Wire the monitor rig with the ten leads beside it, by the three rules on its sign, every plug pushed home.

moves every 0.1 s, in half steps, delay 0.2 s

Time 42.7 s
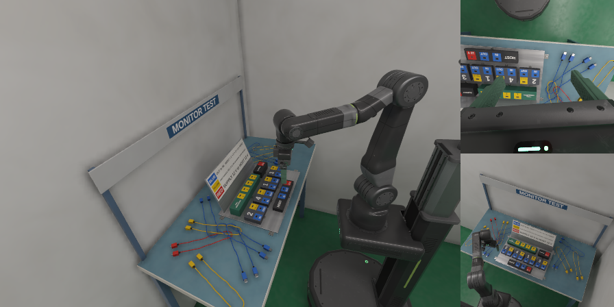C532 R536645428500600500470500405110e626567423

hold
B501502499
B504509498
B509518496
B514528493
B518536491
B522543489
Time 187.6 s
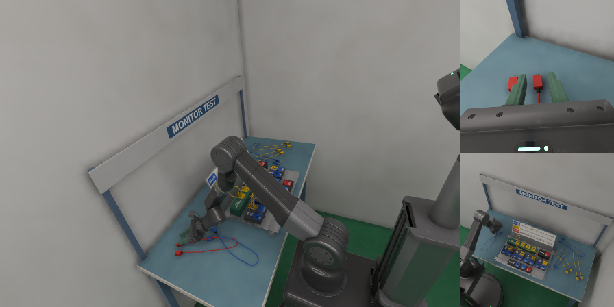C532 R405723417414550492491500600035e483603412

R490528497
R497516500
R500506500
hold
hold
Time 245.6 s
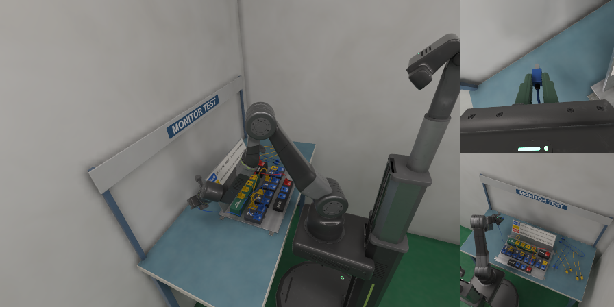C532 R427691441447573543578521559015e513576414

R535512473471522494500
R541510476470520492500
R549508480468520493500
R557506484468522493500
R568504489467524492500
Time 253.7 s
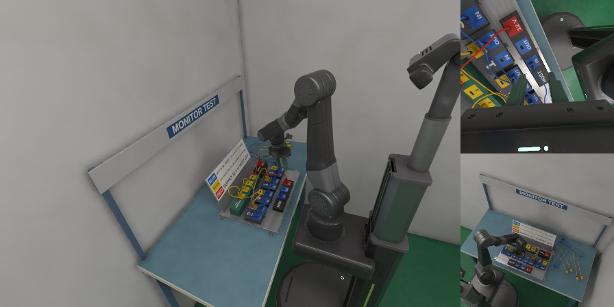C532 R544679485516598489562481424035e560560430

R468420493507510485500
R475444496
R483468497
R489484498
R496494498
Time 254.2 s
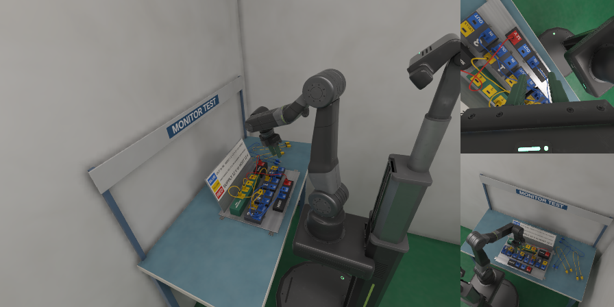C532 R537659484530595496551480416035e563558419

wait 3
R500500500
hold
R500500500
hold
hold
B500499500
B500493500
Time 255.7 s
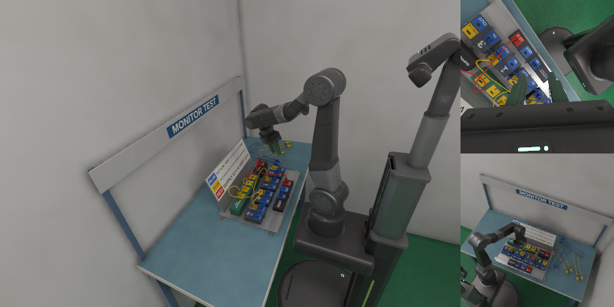C532 R537657487530595495551480416035e566558424

B500449499
B500444499
B500440499
B500435500
B500432500
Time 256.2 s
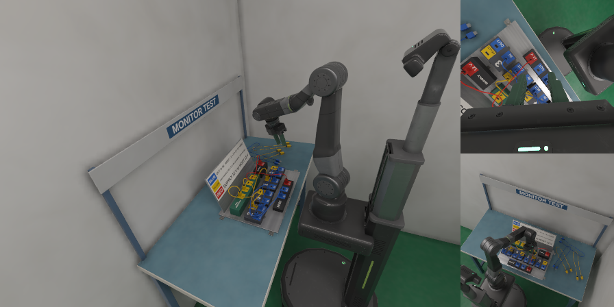C532 R549657511530595495551480416035e577558446

B500429500
B500428499
B500427499
B500427499
B500428500
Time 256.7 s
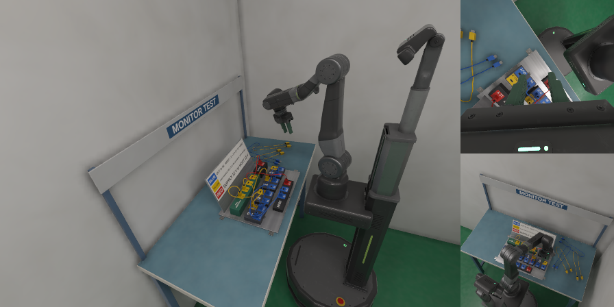C532 R564657540530595495551480416035e594558479

B500430500
B500433500
B500437499
B500442499
B500447500
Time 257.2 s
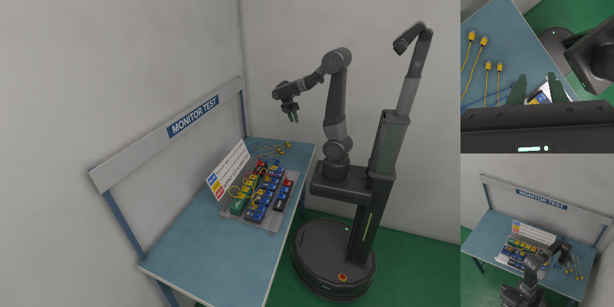C532 R582657574530595495551480416035e611558512

B500452500
B500458500
B500466500
B500473500
B500481500
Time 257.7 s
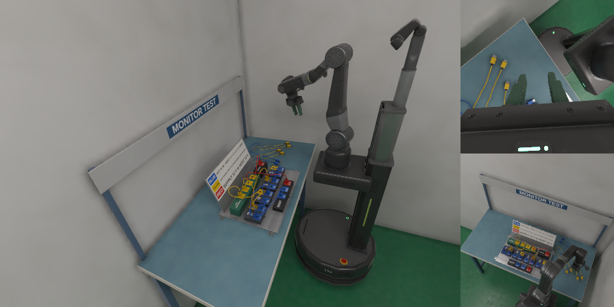C532 R596657602530595495550480416035e623558537

B500488500
hold
hold
hold
hold
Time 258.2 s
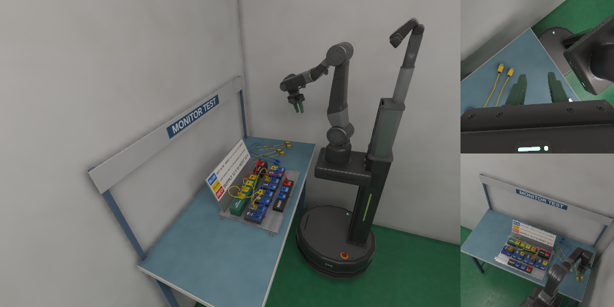C532 R600657610530595495550480416035e628558545

hold
hold
R500510497e500510500
R500524497e500524500
R500538500e498538501
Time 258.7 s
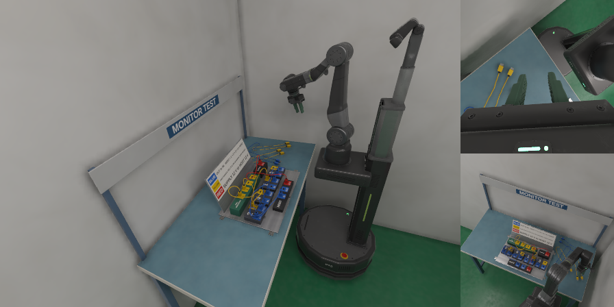C532 R600657610530595495550480416035e628558545

R500548500e497544502
R500552500e497544502
R500548497e498542501
R502542499e500542500
R502540499e500542500
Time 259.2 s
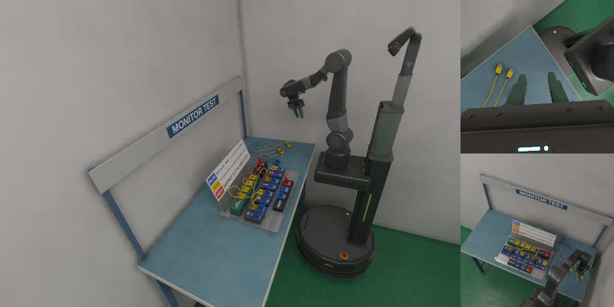C532 R600668610530595495550480416035e627567546

R500538500e502542499
R499540498e500542500
R499540498e500542500
R502540499e500542500
R502536499e503542498
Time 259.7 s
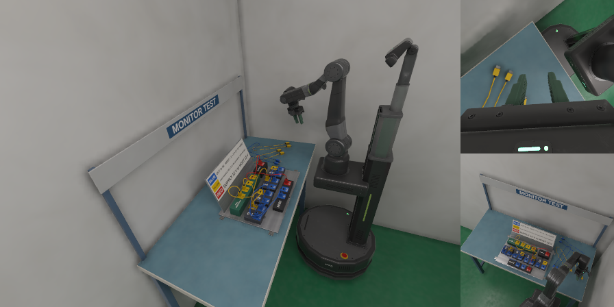C532 R600679610530595495550480416035e627578546

R502526499e505540494
R499512498
hold
hold
hold
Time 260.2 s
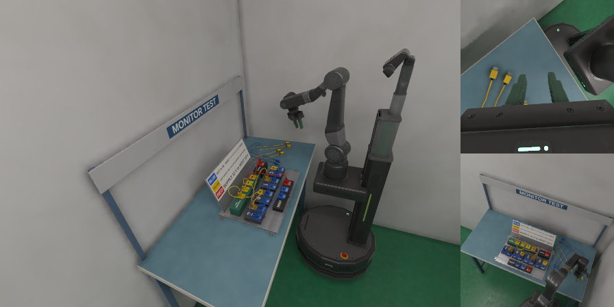C532 R600687610530595495550480416035e628588545

hold
R486508508504504495500
R467518519508510487500
R447536528516520474500
R437550535522528462500
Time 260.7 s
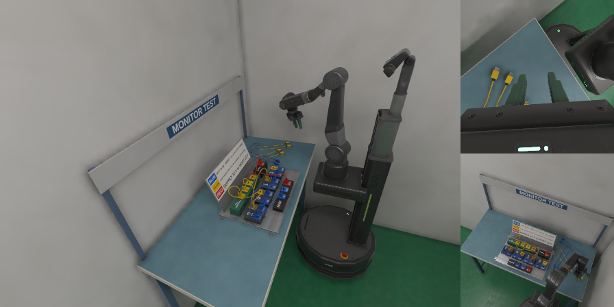C532 R598688611532595496548480415035e626588546

R440562533527532456500
R453566527529534455500
R467574519529536455500
R473582514527534459500
R484582509521524468500
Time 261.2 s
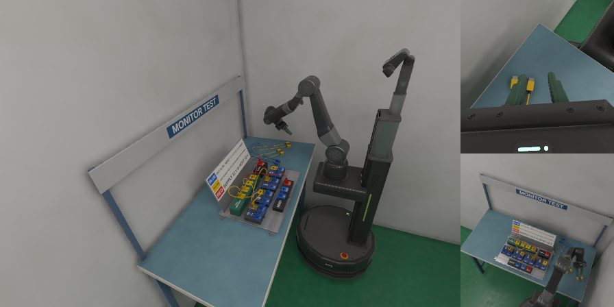C532 R584703619564577502517488402035e598599563

R495572503513514481500
R500548500507508493500
R502524499
R502508499
hold
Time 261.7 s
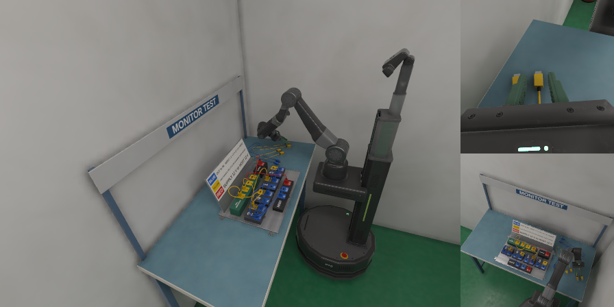C532 R581721621579561499498500400035e576616576

hold
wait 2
R506508498
R513520498500502500500
R518532497
R518536497500502500500
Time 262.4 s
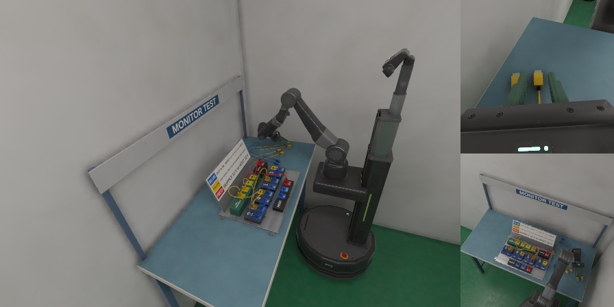C532 R581723621579562499498500400035e576617576

R512528496500502500500
R506518498
hold
hold
R502498499500500500465
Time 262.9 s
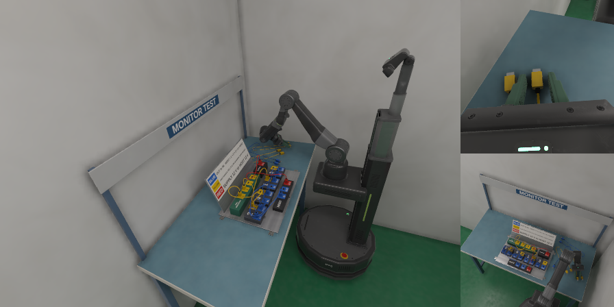C532 R584730620579562497497500400035e574620579

hold
hold
hold
hold
hold
hold
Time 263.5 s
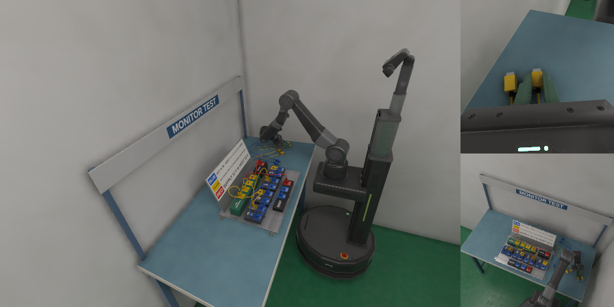C532 R584730621579561497497500400017e574621579

hold
R500478497
R499452496
R497418485501500502500
R493394476502502506500
R486386456504504516500
R477396438507508530500
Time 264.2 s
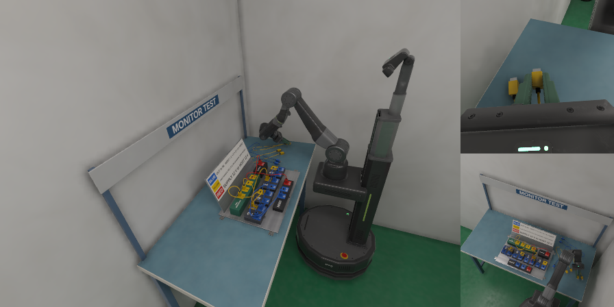C532 R584721619578562498497500400017e578615575

R467416416509510540500
R459436402511510546500
R453460391512512551500
R449478384512514555500
R444496380513514559500
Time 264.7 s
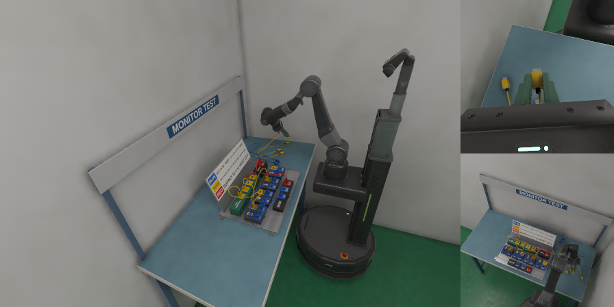C532 R578697604561579498491505401017e601595554

R442506382514514561500
R440516386515514563500
R441522394515514563500
R447524410513514559500
R453522428511512553500
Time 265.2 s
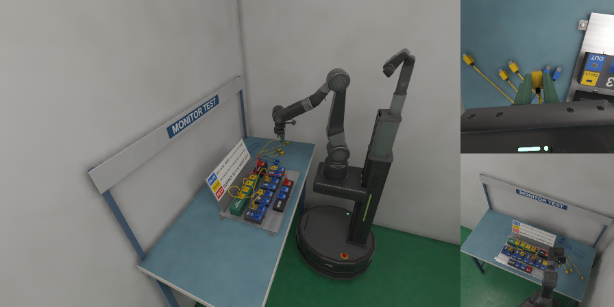C532 R563694574515599506475510404017e628587536

R459520446508510546500
R465518458508508539500
R473516470506506533500
R478514476505504528500
R481514484506504523500
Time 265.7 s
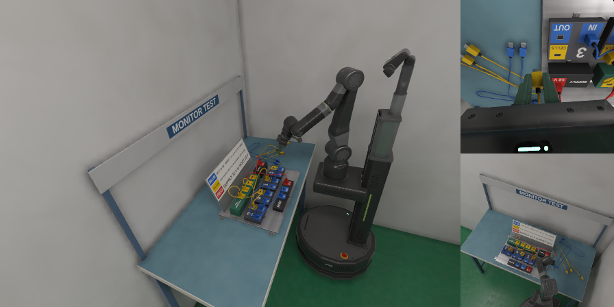C532 R551700554470593519461506408017e639587534

R484512484504502519500
R486510488503502518500
R490512490502502513500
R489518488503502510500
R485524489501502509500
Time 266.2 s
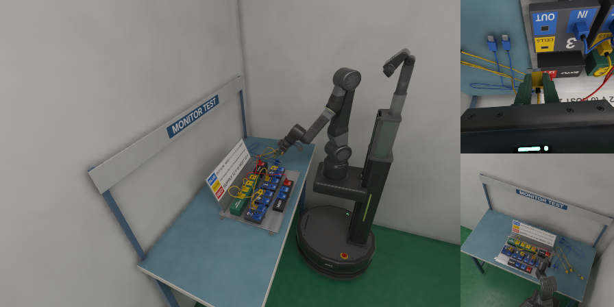C532 R546703549451583525456502410017e635587534

R483534490
R484540492
R489542495
R494538499
R497528500
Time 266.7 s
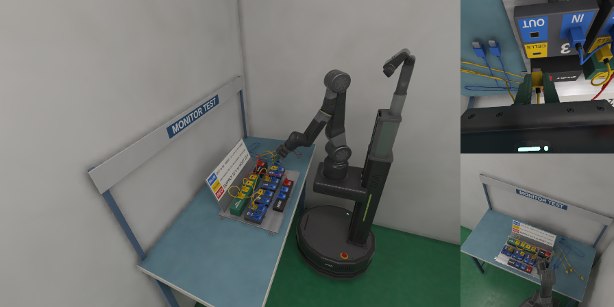C532 R542710546446579528454500411017e622588534

R500514500
R500504500
hold
hold
hold
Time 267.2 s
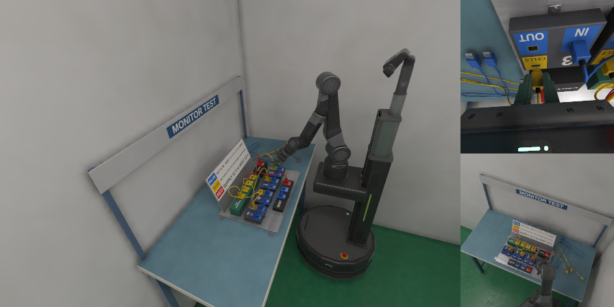C532 R541717546446579528454500411017e613590536

hold
R501498502
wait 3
R501502502
R500506503
R500510503
R501512502
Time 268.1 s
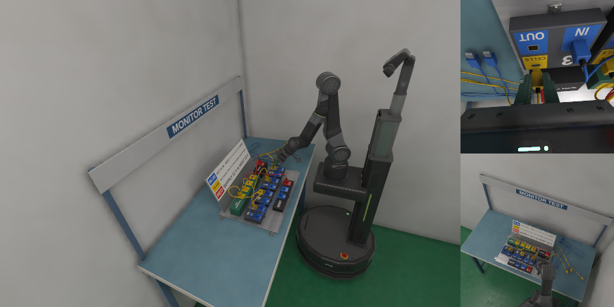C532 R541717546445579528455500411017e613590536

R502514499
R500512500
R500512500
hold
hold
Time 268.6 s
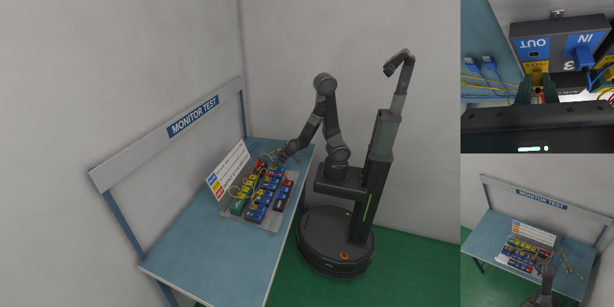C532 R541720546445579528455500411017e609591537

hold
R498512501
R498518501
R498524501
R498526501
hold
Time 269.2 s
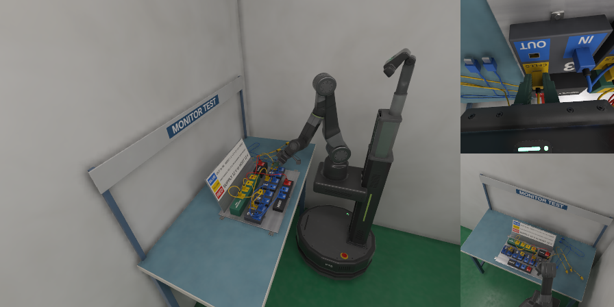C532 R541720546444578528455500411017e608591538

R498520501
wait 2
R498514501
R498508501
R498504501
R498500501498500497515
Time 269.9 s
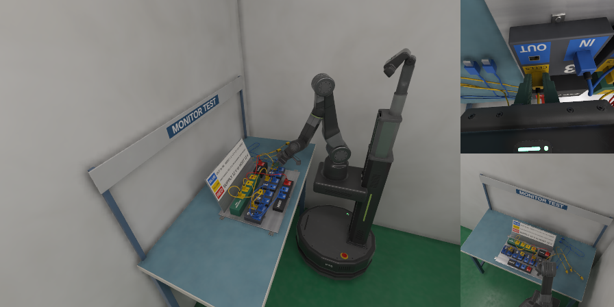C532 R541721546444578528455500411017e607591538

R498498501
hold
hold
hold
hold
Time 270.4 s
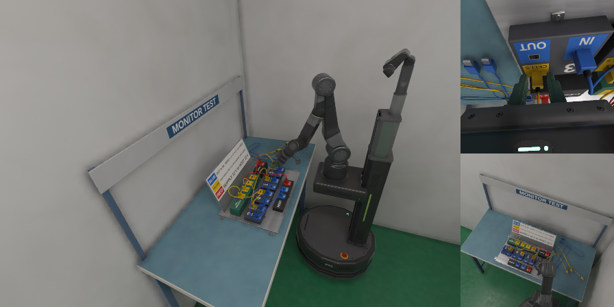C532 R541721546446579527455500411032e608591538

R508490497
R515480494
R523466491500500500503
R526456489503500500500
R529452492507498500500
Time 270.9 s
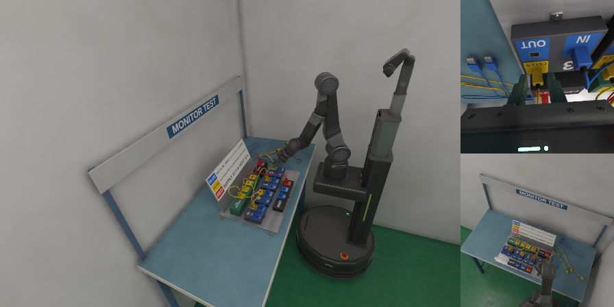C532 R542719545446579527455499411032e612590537

R527452500514496500500
R528452515533494494500
R528452529551492488500
R528456539558494478500
R526462550557498469500
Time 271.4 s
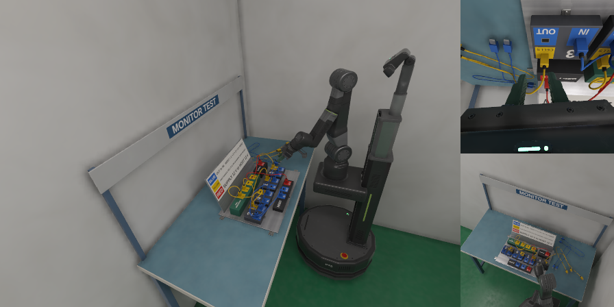C532 R550705546446575539458516410035e630587533

R526470557552500460500
R527474565549502455500
R527480572543504450500
R529482578535506446500
R529486582526508440500
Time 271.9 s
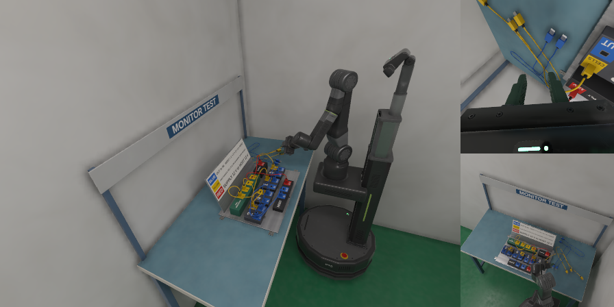C532 R557697560468563570476566429035e630587531

R531490588519508437500
R531494591513508436500
R532496593506510437500
R532502595498510435500
R532506595491510435500
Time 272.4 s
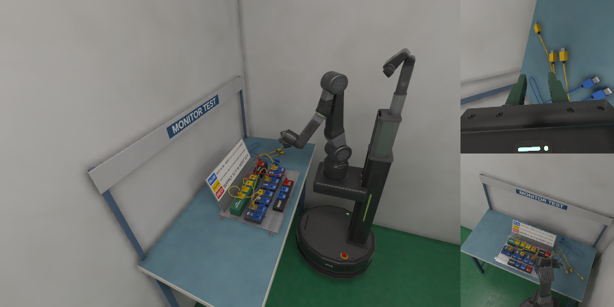C532 R566694582506557582515581443035e619588532

R532510595483510438500
R530516594477512440500
R530524594472510444500
R530532589469510446500
R529540585463510448500
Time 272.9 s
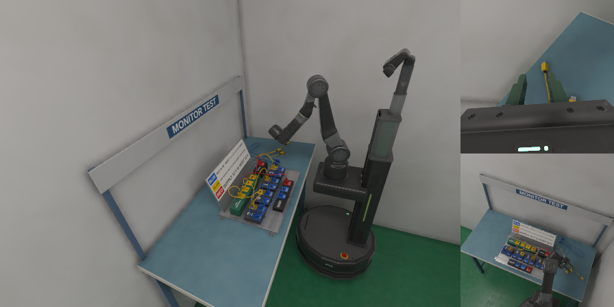C532 R574697606545554571549552430035e602593541

R526554580459510453500
R523570570466506466500
R518578556475504479500
R512568533487502489500
R506552515495500496500
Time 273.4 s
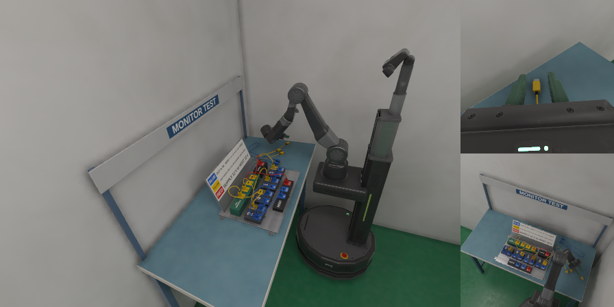C532 R580711626571550549555505416035e582606562

R503532505
R501520502
hold
hold
hold
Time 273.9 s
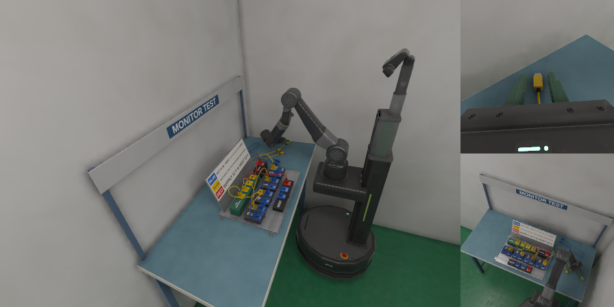C532 R581722630573550547554499416035e575615570

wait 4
R508508501
R513518505501502502500
R515530507
R513536508
R511528505502502499500
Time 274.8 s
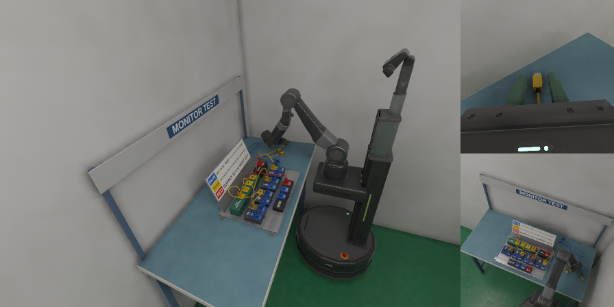C532 R583724631573550546554500416035e574616571

R507516503
R503506500
hold
hold
R502498499500500500465
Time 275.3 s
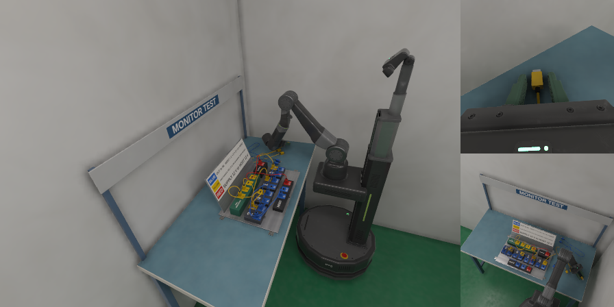C532 R584730632574550546553500415035e571620575

hold
hold
hold
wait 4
R500478497
R498452494
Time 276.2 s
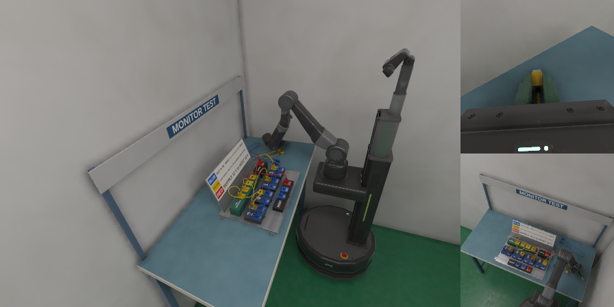C532 R585730632574550546553500415017e571620575

R494416485500500503500
R487392472501502504500
R476386453500506510500
R466396438500510517500
R456410421500514524500
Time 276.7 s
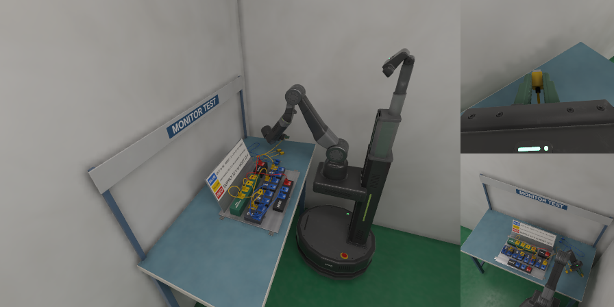C532 R582711627573552545552502415017e580610567

R449426409498514528500
R441442397498516531500
R437456392497518534500
R434470387497518534500
R433478386498518536500
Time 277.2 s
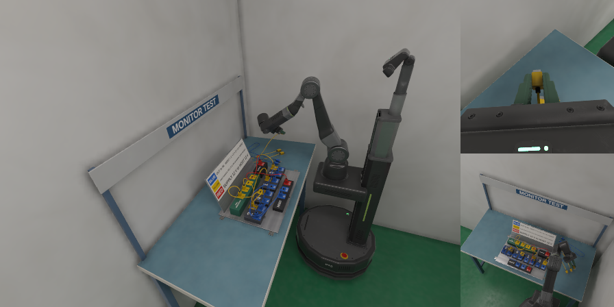C532 R569691604562569537540513409017e596597549

R432486384497518537500
R429494384497520537500
R427500385497520537500
R426504383498520538500
R426510383498520541500
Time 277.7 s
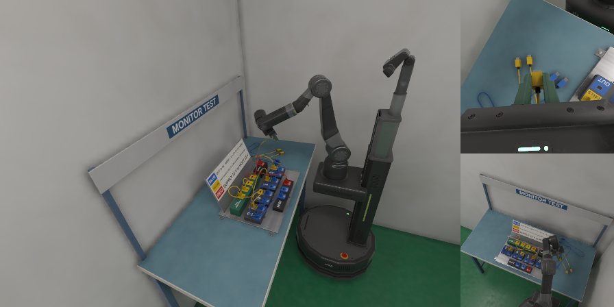C532 R550686574542586527519521404017e604592538

R424514384498520541500
R422516388496520542500
R422518388496522542500
R421520390497522547500
R417524392497524551500
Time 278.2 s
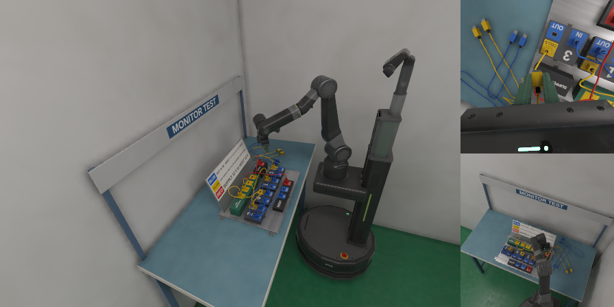C532 R530689544513597521494522403017e606592530

R419526398497526554500
R422528408497526554500
R431528424497524551500
R440530437495520545500
R445542448496514535500
